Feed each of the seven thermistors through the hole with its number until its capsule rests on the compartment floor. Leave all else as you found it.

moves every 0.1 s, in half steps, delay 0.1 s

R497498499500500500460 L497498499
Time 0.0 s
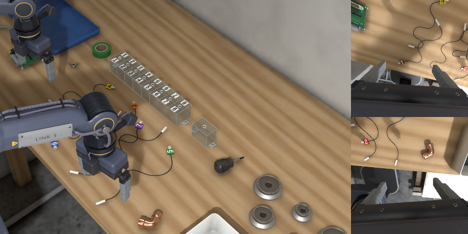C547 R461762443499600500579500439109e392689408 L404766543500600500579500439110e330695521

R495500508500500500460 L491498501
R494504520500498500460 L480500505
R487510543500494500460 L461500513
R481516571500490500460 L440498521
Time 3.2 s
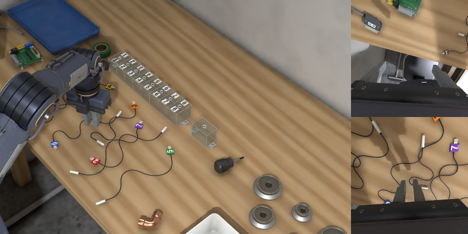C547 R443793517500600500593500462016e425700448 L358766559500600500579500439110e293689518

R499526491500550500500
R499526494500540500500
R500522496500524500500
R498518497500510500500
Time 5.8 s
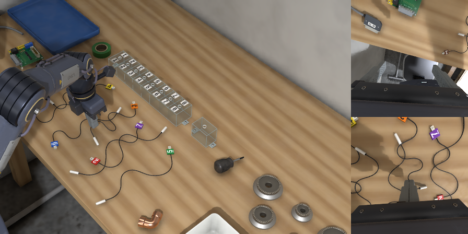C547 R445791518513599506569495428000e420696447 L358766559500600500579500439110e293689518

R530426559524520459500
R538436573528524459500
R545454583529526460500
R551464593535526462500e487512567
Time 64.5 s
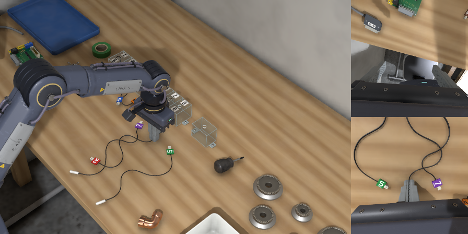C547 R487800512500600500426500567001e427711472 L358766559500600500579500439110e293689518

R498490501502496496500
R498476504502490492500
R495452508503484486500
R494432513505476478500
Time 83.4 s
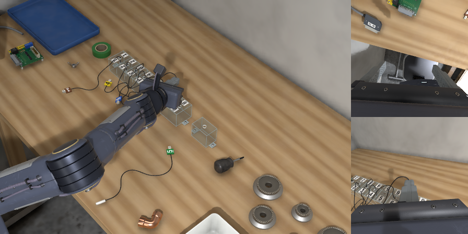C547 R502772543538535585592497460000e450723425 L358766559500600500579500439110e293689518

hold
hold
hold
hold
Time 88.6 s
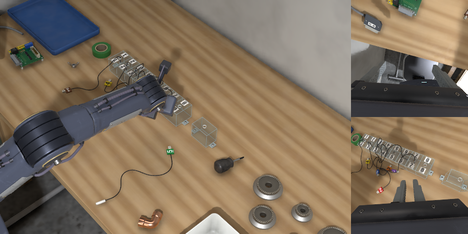C547 R488777518507582556595512471015e436707429 L358766559500600500579500439110e293689518

R451504391461516513500
R451508391467516511500
R450510390469516510500
R451514391470516509500
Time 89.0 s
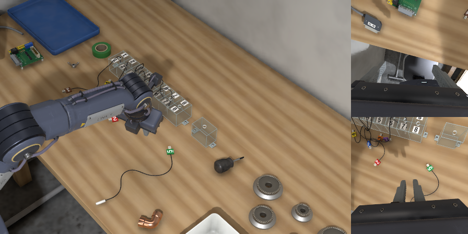C547 R479777496504595532590511457015e424698425 L358766559500600500579500439110e293689518

R453520395469514507500
R457534404471514506500
R460544414473514505500
R470548436477510505500
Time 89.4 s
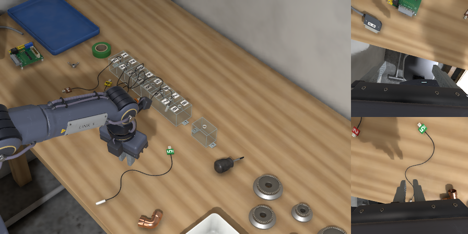C547 R470783475502599511584505446015e415694420 L358766559500600500579500439110e294689518

R481546458483506503500
R489536474489504502500
R492522486
R494508494497500499500
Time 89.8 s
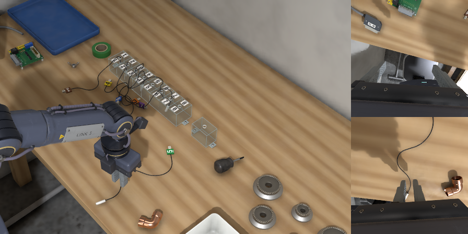C547 R466792467500600501581501442015e415694420 L358766559500600500579500439110e294689518

hold
hold
R497508495
R494518490
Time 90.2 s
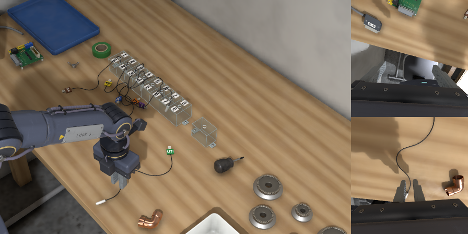C547 R466792466500600500581500442015e416694420 L358766559500600500579500439110e293689518

R492528486500502500500
R492532486
R495528492
R495520496
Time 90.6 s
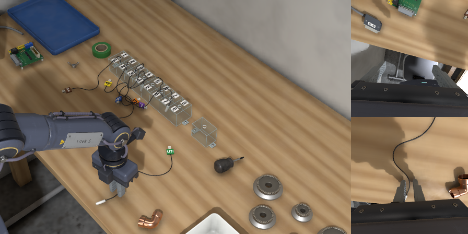C547 R464799464500600500581500441015e417694420 L358766559500600500579500439110e293689518

hold
R497502499
hold
hold
R497502499500500500497
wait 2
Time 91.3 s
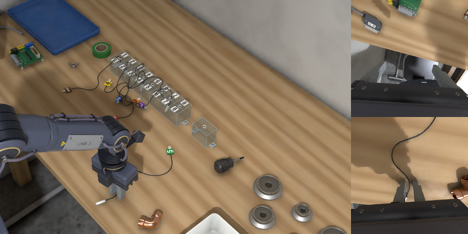C547 R464800463500600500581500441015e418695421 L358766559500600500579500439110e294689518

hold
R499502498500500500497
hold
R499502498500500500497
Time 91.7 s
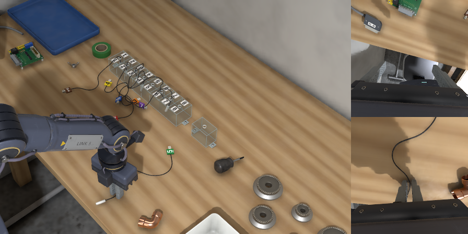C547 R464800464500600500581500441009e418695421 L358766559500600500579500439110e294689518

hold
R499502498500500500497
hold
R500496500501500497500
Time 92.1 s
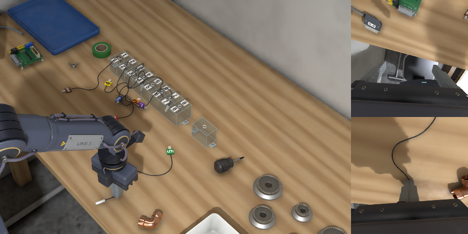C547 R464800463500600500581500441000e418695421 L358766559500600500579500439110e294689518

R500486504503502493500
R503464512507502489500
R503440520510502482500
R504424526514504477500
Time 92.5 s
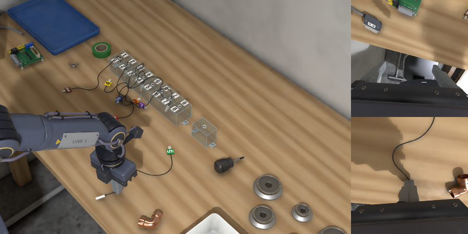C547 R465796465506600503580497440000e415694420 L358766559500600500579500439110e294689518

R505416530516504473500
R509418541515506472500
R514424557517506471500
R519438575520508471500
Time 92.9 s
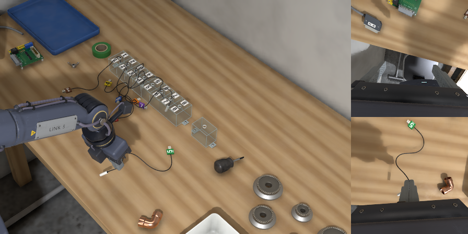C547 R467779473525596513577489437000e403690414 L358766559500600500579500439110e294689518

R523454589520508471500
R525468600519508474500
R525478605518508477500
R526484606518508477500
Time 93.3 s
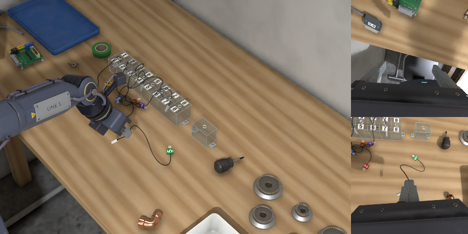C547 R472770492544586524570483430000e405690416 L358766559500600500579500439110e294689518

R527484608520508476500
R527484608521508477500
R526484606521508477500e552522564
R527484603520508478500
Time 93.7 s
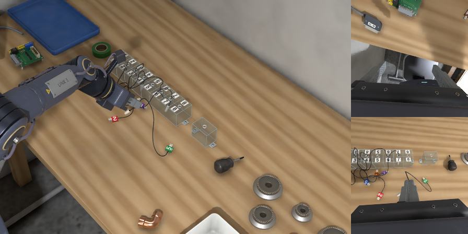C547 R478767516559574532563483424000e416693427 L358766559500600500579500439110e293689518

R528484605521506477500
R526486606520506476500
R526490599521506477500
R523500587520506478500
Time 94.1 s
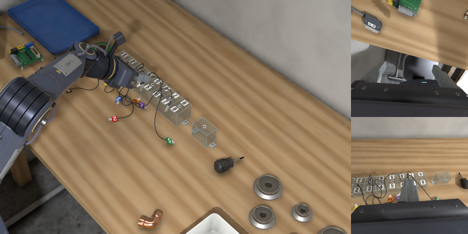C547 R483764538572558539556485419000e425699443 L358766559500600500579500439110e293689518

R521512574517504482500
R514520557514502484500
R512526538511502488500
R508526521508502490500
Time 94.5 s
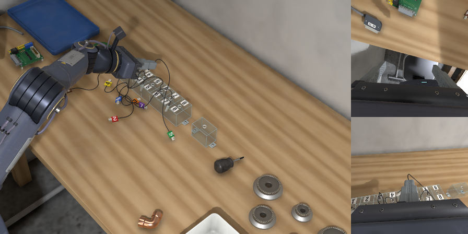C547 R487767554579544543553488416000e428705458 L358766559500600500579500439110e293689518

R505518511
R500508504
R500502500502500499500
hold
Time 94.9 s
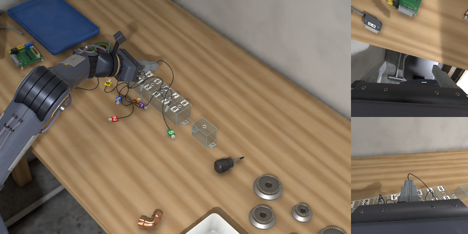C547 R488771556580541543552489415000e430709463 L358766559500600500579500439110e293689518

hold
hold
hold
hold
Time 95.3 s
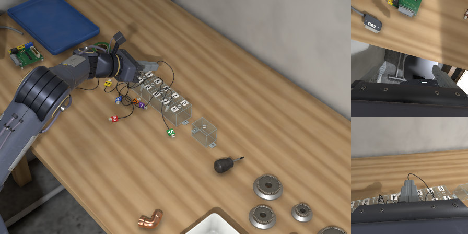C547 R488771556580540544552489415000e430709463 L358766559500600500579500439110e293689518

R501498497
hold
hold
hold
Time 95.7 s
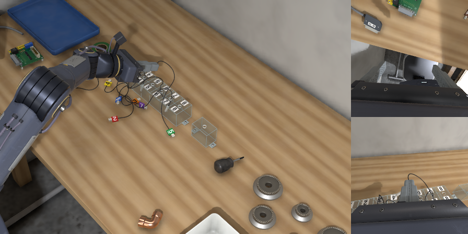C547 R488771556580540544552489415000e430709462 L358766559500600500579500439110e293689518

hold
hold
R500496496497500499500
R500492496493502500500
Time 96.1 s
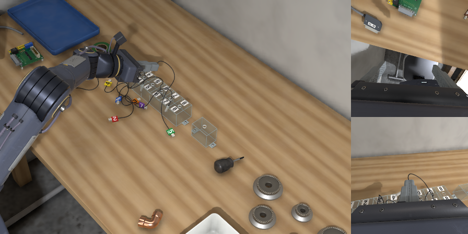C547 R488771556580540544552489415000e430709462 L358766559500600500579500439110e293689518

R500484493486502500500
R501482490480504498500
R505486485474506500500
R506496482469506500500
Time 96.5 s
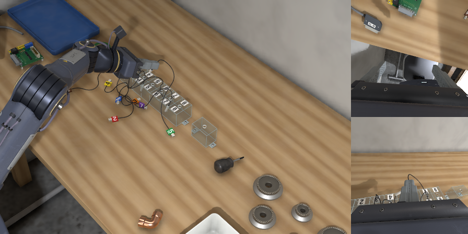C547 R489768554582544537549478416000e429708463 L358766559500600500579500439110e293689518

R504508483469504500500
R502516485471504499500
R503520486477504500500
R503520489481502500500
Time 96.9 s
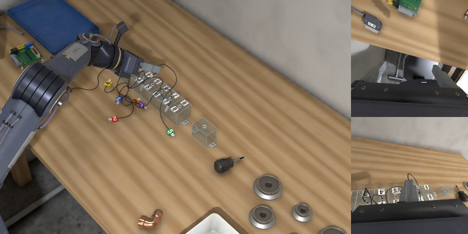C547 R490771551583551524547461421000e428709466 L358766559500600500579500439110e293689518

R500514493488502500500
R500508496493502500500
hold
hold
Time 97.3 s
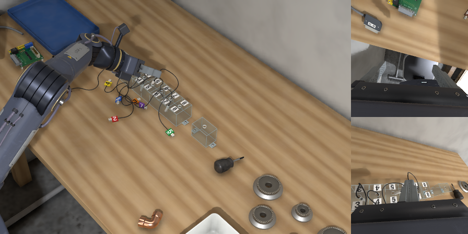C547 R490774550583553518546454424000e428710468 L358766559500600500579500439110e293689518

hold
hold
hold
R501500502
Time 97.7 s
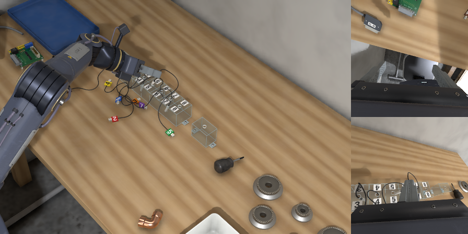C547 R490774550583553518546455424000e428711469 L358766559500600500579500439110e293689518

R502500503
R500500504
R500500504
R499502503
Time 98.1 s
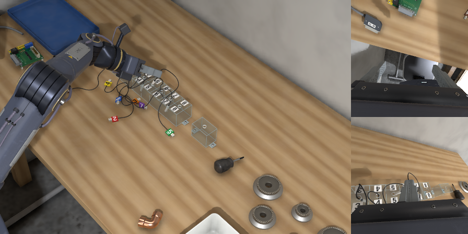C547 R490774551583553518546455424000e428711469 L358766559500600500579500439110e293689518

R498504501
R497504502
R497504502
R497504499
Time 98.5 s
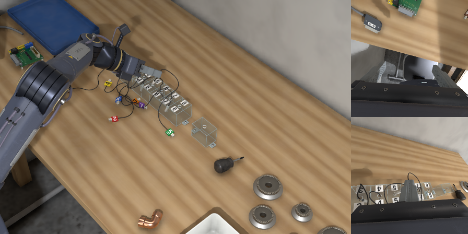C547 R490775552583553518546455424000e428712470 L358766559500600500579500439110e293689518

hold
R497500502
R494500506
R494500509
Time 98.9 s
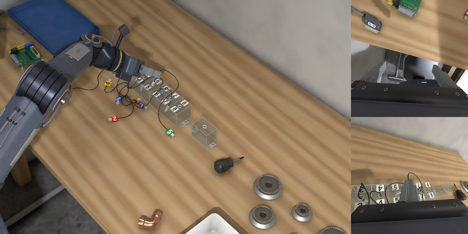C547 R490776553583553518546455424000e428712471 L358766559500600500579500439110e293689518

R494498509
R496500505
hold
R499502498
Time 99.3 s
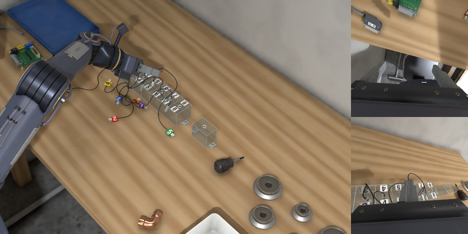C547 R489776554583553518546455424000e428713472 L358766559500600500579500439110e293689518

hold
hold
hold
R497502499503500501500
R495508503506500501500
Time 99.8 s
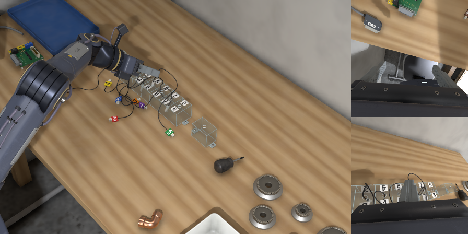C547 R489777554583553518546455424000e428713473 L358766559500600500579500439110e293689518

R494514506510500505500
R493520507515500509500
R493524507520500513500e518506487
R493522504526498515500
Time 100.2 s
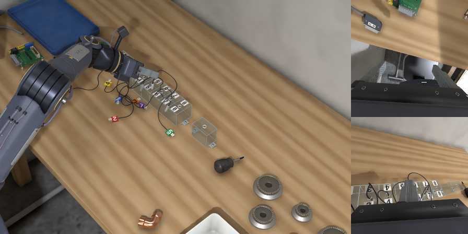C547 R488780556581555522548462421000e429714472 L358766559500600500579500439110e293689518

R496516500526498515500
R496512500522500512500
R497508499515500509500
R497504499509500506500
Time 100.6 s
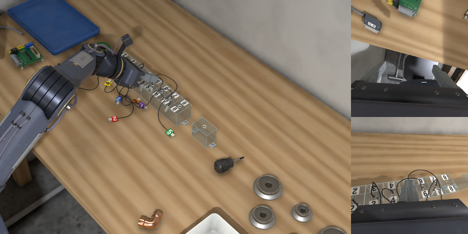C547 R487784556575558532551481416000e432714468 L358766559500600500579500439110e293689518

R499502498505500504500
hold
hold
hold
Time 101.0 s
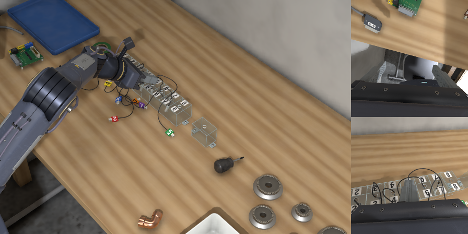C547 R487785556573559535551486415000e433714467 L358766559500600500579500439110e293689518

hold
hold
hold
R499498498500500500530
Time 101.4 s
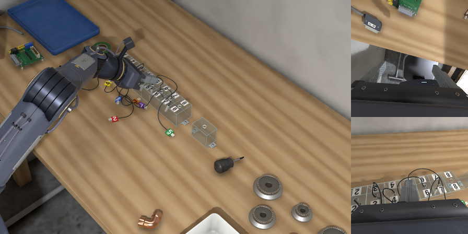C547 R487785556573559535551486415000e433714467 L358766559500600500579500439110e293689518

hold
hold
hold
hold
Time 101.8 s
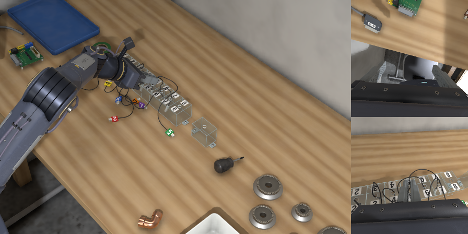C547 R487785556573559535551486415011e433714467 L358766559500600500579500439110e293689518

hold
R496496498
R487492494499500503500
R475486487499500506500
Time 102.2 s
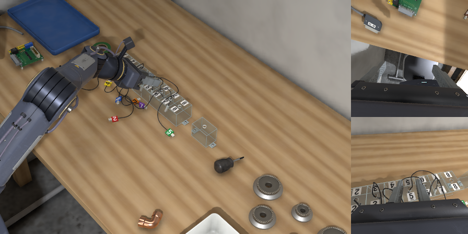C547 R487785556573559535551486415029e433714467 L358766559500600500579500439110e293689518

R460476478500496504500
R448472469506492501500
R442470461516488492500
R440472453525484484500
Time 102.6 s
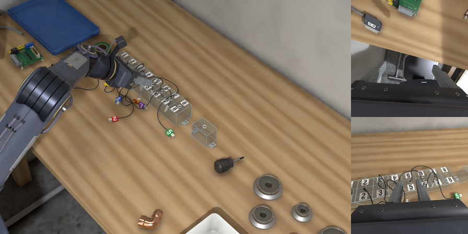C547 R479781552570560537554488417029e430708461 L358766559500600500579500439110e293689518

R439476448529480479500
R443478451529480479500
R450480461526484481500
R460482471521488485500
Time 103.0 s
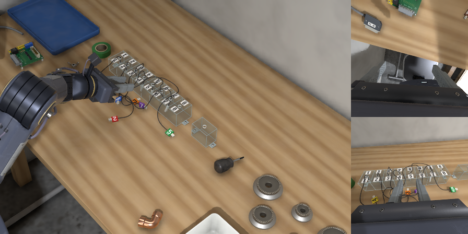C547 R467775542571541557564497423029e426700448 L358766559500600500579500439110e293689518

R474488481514492489500
R484492489510496494500
hold
R498498497
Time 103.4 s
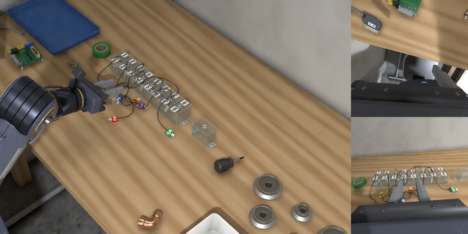C547 R461773538570528566569500427029e426700445 L358766559500600500579500439110e293689518

hold
hold
hold
hold
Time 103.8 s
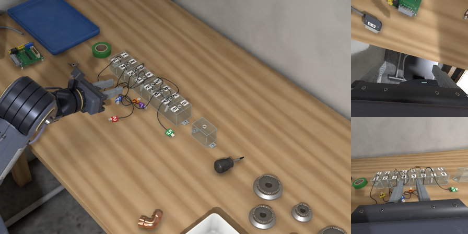C547 R461773537570528566569500427029e426700445 L358766559500600500579500439110e293689518

hold
hold
hold
hold
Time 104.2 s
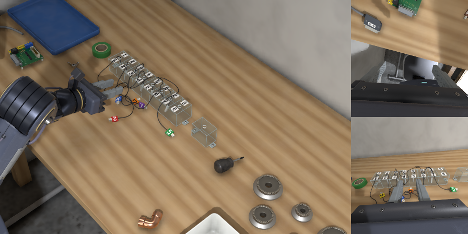C547 R461773537570528566569500427029e426700445 L358766559500600500579500439110e293689518

done
